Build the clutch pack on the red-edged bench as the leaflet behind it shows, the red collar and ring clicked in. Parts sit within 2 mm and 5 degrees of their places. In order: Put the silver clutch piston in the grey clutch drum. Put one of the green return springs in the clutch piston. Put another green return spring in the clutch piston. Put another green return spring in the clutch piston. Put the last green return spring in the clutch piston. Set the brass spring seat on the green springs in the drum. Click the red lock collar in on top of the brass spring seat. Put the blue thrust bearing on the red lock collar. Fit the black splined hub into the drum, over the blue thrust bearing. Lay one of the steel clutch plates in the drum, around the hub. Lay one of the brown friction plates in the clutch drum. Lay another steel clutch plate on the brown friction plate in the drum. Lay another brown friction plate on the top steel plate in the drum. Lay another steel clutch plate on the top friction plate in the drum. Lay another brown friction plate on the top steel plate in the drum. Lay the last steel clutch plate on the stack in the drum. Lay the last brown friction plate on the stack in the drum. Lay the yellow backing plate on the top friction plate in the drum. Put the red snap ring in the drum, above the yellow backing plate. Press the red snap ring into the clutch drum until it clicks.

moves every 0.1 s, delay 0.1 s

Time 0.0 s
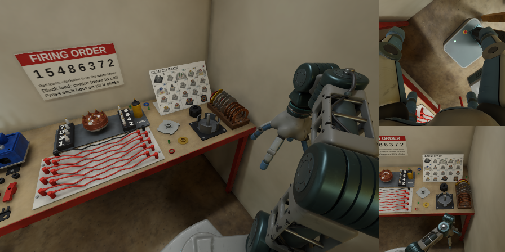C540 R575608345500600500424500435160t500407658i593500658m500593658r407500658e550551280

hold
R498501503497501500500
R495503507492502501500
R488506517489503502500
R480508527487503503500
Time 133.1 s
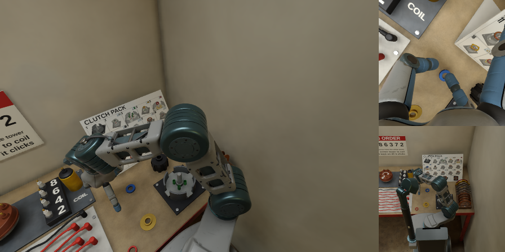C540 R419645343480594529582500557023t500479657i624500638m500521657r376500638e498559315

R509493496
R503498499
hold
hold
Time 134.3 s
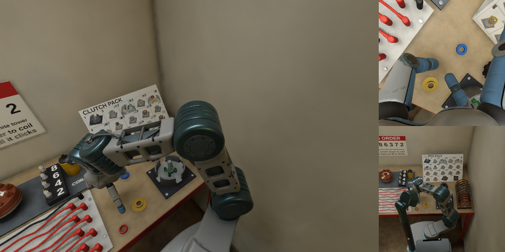C540 R424641340480594528582500557023t500479657i624500638m500521657r376500638e503557315

B488500501
hold
hold
hold
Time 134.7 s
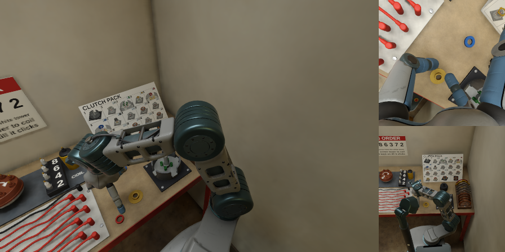C540 R424641340480594529582500557023t500479657i624500638m500521657r376500638e503557314

hold
hold
hold
hold
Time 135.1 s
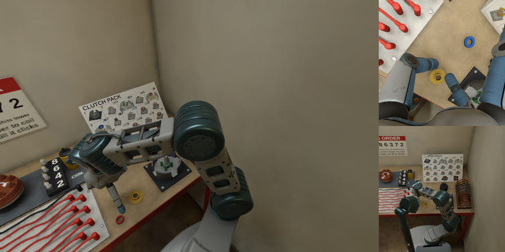C540 R424641340480594528582500557023t500479657i624500638m500521657r376500638e503557314

Rm500501501
Rt500490504i496500504m500511504r504500504
Rt500466508i486500511m500534508r513500511
Rt500447504i476500516m500557504r524500516
Rt500443497i474500516m500562497r526500516
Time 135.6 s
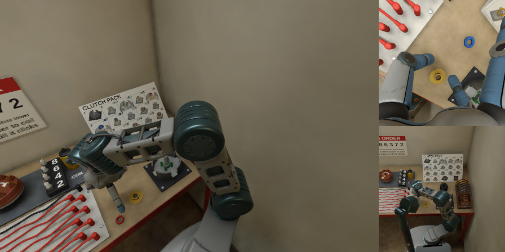C540 R424641340480594528582500557060t500459664i617500644m500539663r382500644e503557314

Rt500457493i480500511m500545493r520500511
Ri489500505r511500505
hold
hold
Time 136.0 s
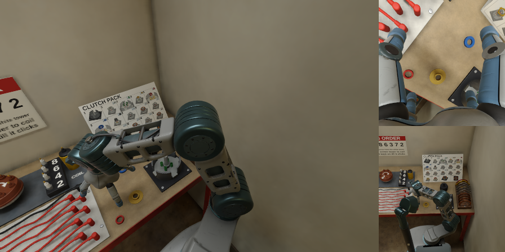C540 R424641340480594528582500557160t500408658i594500657m500591658r405500657e503557314

R504502501498500499500t500505499i495500500m500496499r506500500
R508505501497499498500t500511500i489500500m500490500r511500500
R510506502497499497500t500502500i496500501m500497501r503500501
R510506501496499497500t500501501i496500501m500496501r504500501
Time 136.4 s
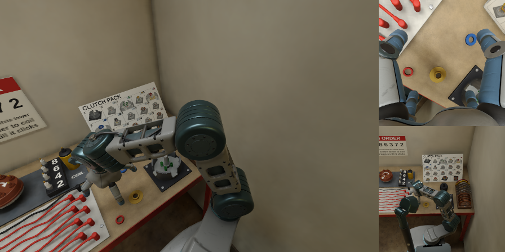C540 R426642340482595526582500558153t500414658i587500658m500586658r413500658e504556315

R509506501496500497500t500509500i492500500m500492500r508500500
R510506502496500497500t500511499i490500499m500490499r510500499
R510506501496499497500t500509499i491500499m500491499r509500499
R510506501496499497500t500510499i491500499m500491499r509500499
